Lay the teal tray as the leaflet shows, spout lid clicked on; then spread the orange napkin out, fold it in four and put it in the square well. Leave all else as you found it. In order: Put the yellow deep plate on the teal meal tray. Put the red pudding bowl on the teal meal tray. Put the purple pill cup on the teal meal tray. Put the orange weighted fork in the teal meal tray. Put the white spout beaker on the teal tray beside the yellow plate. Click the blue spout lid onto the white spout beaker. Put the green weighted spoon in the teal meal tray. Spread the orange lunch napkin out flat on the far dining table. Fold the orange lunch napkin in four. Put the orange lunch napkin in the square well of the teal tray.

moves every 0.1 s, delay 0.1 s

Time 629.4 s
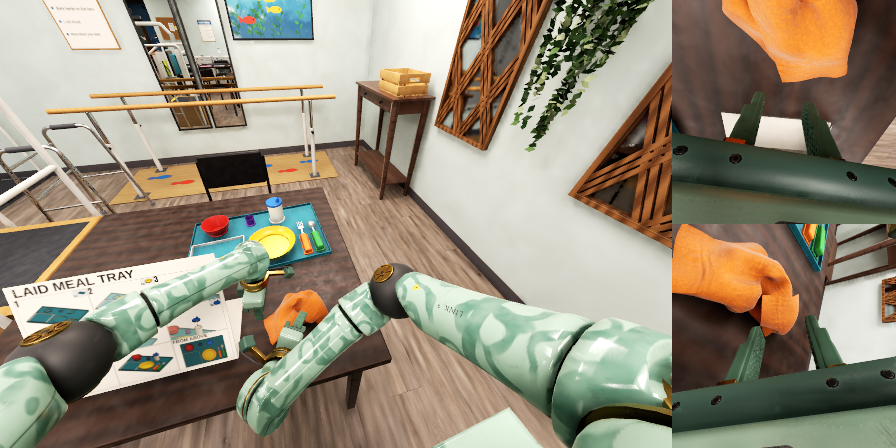C540 R479641324511550586527415546045e529579307 L449649336490599499511500401041e420572277 E482540

R501518512 L505519498
R502525516500499500500 L506525498500502500500
R503525517500498500500 L506524498
R503521517e503507497 L503521498
R502515516e503506498 L502517499501501500500
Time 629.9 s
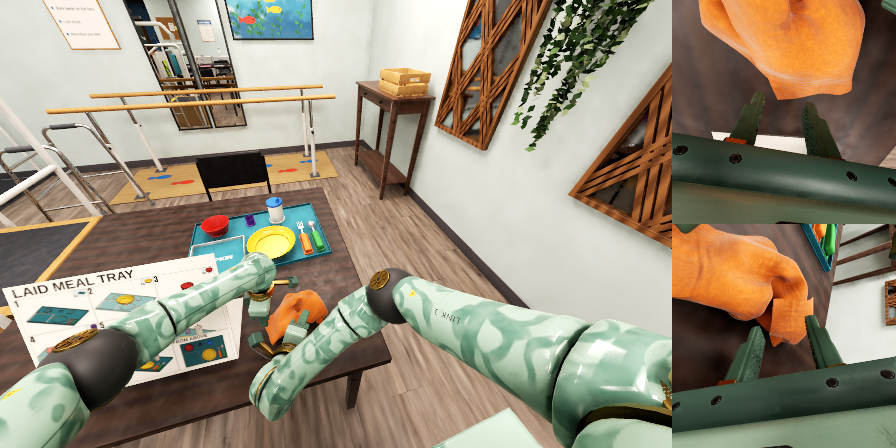C540 R480651331510550586526415546045e528581306 L451659335490599498509499400041e425576277 E482540

R502511515e502503499 L501515500
R502509515e503502499 L500514500
R502505509e503503499 L499509499
R501502503 L501503500500500500497
L500503499500500500496
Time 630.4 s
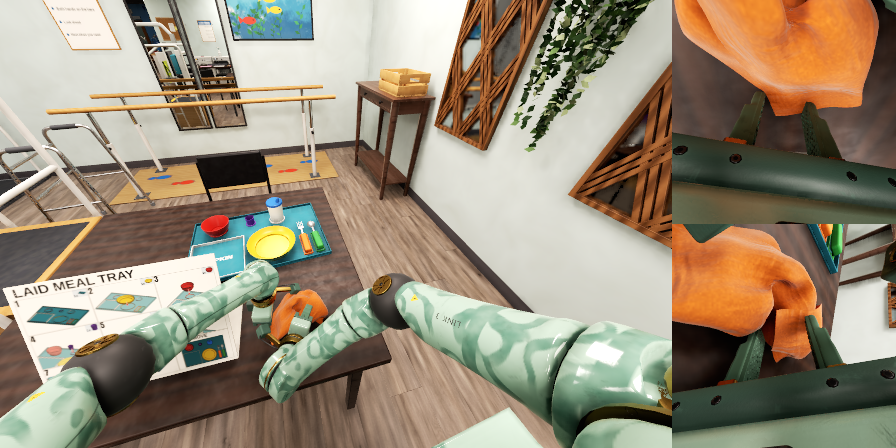C540 R480656338510550586526415546045e529583305 L451665336490599499508500400038e430579277 E482540

R500500500
L500503499500500500503
hold
hold
R501498502500500500478
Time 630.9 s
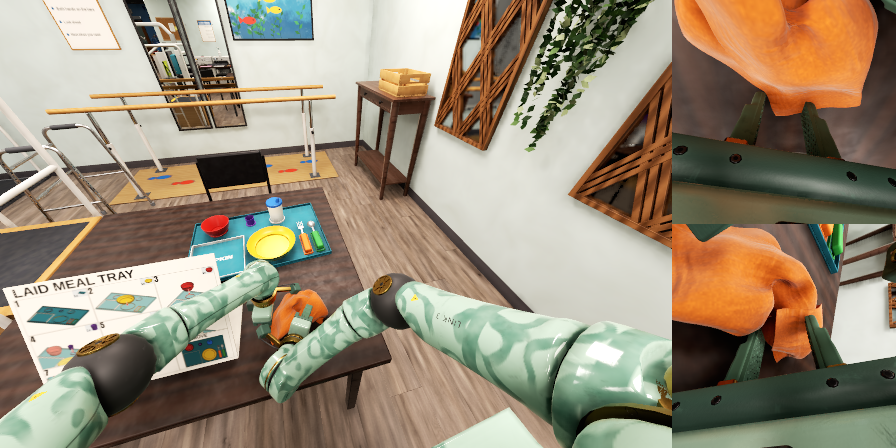C540 R481656338510550586526415546045e530583305 L452665336490599499508500400040e430579277 E482540

R501497503500500500460 L499502499500499500490
R501496504500500500460 L499502499500499500490
R501497503 L498502499500500500490
L498502499500500501490
R500499500 L498502499500500501490
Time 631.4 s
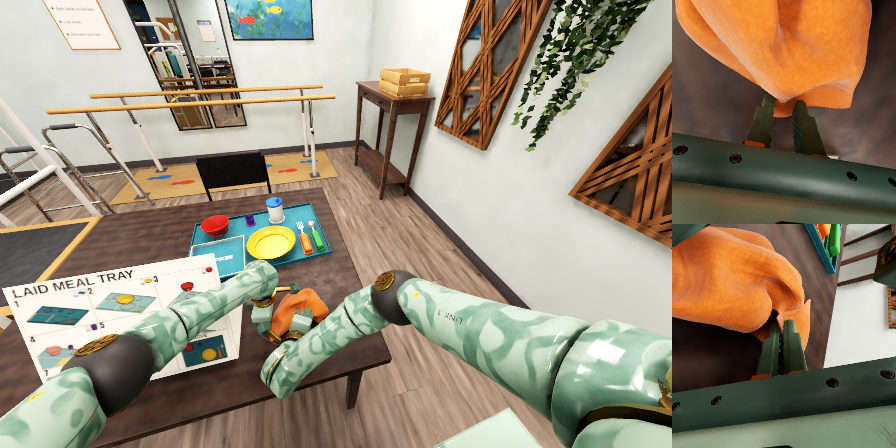C540 R481655339510550586526415546002e530582306 L451665335490600499508500400021e430579276 E482540

L497502499500500500490
L497502499500500500495
L498502499500500500495
hold
L500504499
L502505499
